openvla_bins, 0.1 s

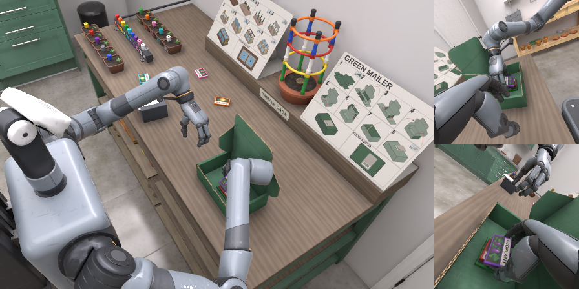R 57 135 1169, -3 64 77, -42 -71 57, 58, tips 16 9 124, 27 89 125, 6 79 124, -13 42 57. L -86 -23 1187, -11 79 60, -81 -42 41, 56, tips 17 -10 124, 27 -83 124, 6 -83 125, -13 -40 66. Base. Camera 1819, 2 -66 -75

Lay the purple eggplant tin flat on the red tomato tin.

128 128 128 128 128 128 116 128 128 128 128 128 128 128 128 128 128 128 128 128 128 128 128 128 128 149 128 128 128 128 128 128 128 128 128 128 128 128 128 128 128
